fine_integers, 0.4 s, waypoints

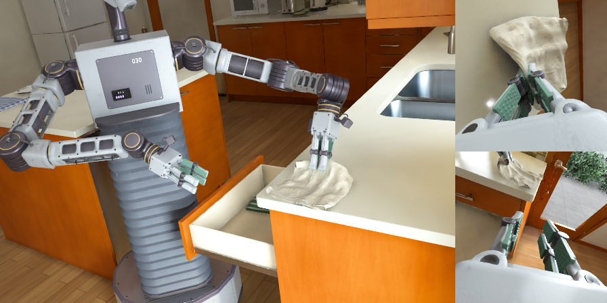R 582 150 948, 58 69 -44, 77 -64 0, 41. L 679 498 959, 41 -40 -82, 58 -57 58, 3. Camera 1808 94 1546, -91 12 -39, 19 97 -14
58233,14972,94795,-21214,-9892,-13234,4104,67876,49831,95946,23574,9886,3178,281

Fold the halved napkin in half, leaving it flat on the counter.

58212,14968,94861,-21221,-9890,-13230,4104,64617,52997,95221,21536,8996,3933,224
